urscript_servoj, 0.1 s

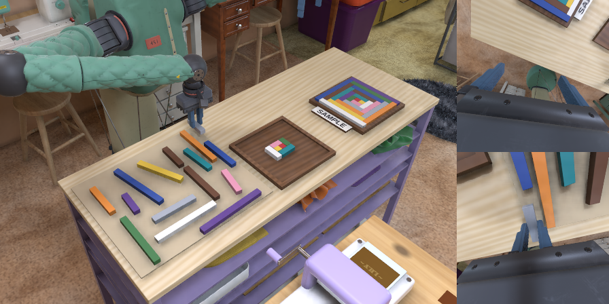R joints 128 57 -124 133 104 -76 82, 556 -237 58, 0 0 -100, -22 -97 0, 19. L joints 116 59 -86 114 113 -108 59, 629 303 291, 0 0 -100, 0 -100 0, 110. Torso joints 468. Camera 1384 -1063 983, -47 57 -67, 77 64 0
servoj([2.2353, 0.9921, -2.1597, 2.3228, 1.8178, -1.3281, 1.4226]) # right
rq_move(211) # right
servoj([2.0188, 1.0313, -1.4945, 1.9852, 1.9760, -1.8833, 1.0288]) # left
rq_move(0) # left
set_torso([0.468])

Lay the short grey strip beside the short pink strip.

servoj([2.2415, 0.9913, -2.1502, 2.3171, 1.8332, -1.3391, 1.4172]) # right
rq_move(220) # right
